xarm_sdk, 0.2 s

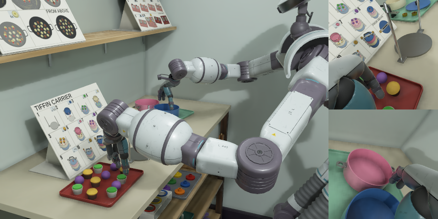R 746 -387 69, 0 0 -100, 53 -85 0, 119, tips 21 -37 138, 30 152 138, 6 152 139. L 713 409 66, -18 -6 -98, -69 72 9, 28, tips 21 -24 153, 22 -92 155, 8 -54 93. Base. Camera 289 1497 635, 23 -93 -29, -97 -24 1
right.set_servo_cartesian([745.9, -387.5, 68.8, 180.0, -0.2, 31.9])
right.set_gripper_position(850)
right.move_thumb(21.3, -36.6, 138.5)
right.move_index(30.0, 152.0, 138.2)
right.move_middle(5.7, 152.3, 139.3)
left.set_servo_cartesian([712.5, 409.2, 66.2, 175.0, -9.9, -135.3])
left.set_gripper_position(202)
left.move_thumb(21.4, -24.3, 153.1)
left.move_index(22.1, -91.6, 154.5)
left.move_middle(8.5, -54.3, 92.9)
base.move(0.0, 0.0, 0.0)

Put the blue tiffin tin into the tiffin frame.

right.set_servo_cartesian([745.9, -387.6, 66.6, 179.9, -0.3, 31.9])
right.move_thumb(21.3, -36.8, 138.3)
right.move_index(30.0, 151.9, 138.4)
right.move_middle(5.7, 152.5, 139.4)
left.set_servo_cartesian([712.6, 409.4, 66.3, 175.0, -9.9, -135.3])
left.set_gripper_position(203)
left.move_thumb(21.6, -24.4, 153.3)
left.move_index(22.0, -91.8, 154.5)
left.move_middle(8.4, -54.3, 93.4)
base.move(-0.1, 0.0, 0.0)
